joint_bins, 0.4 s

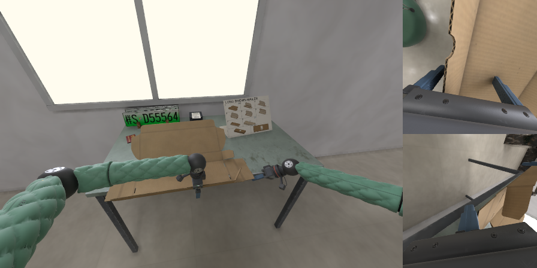R joints 30 73 -55 104 118 -40 -13, 672 -401 844, 27 72 -64, -32 69 64, 0. L joints 67 25 -91 109 57 -87 -2, 657 -58 865, 17 1 -98, 98 4 17, 110. Torso joints 758. Base. Camera 148 -18 1537, 83 -11 -55, -14 -99 0

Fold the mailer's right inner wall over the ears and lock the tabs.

140 134 125 140 123 128 142 35 128 128 128 128 128 128 128 255 127 128 128 128
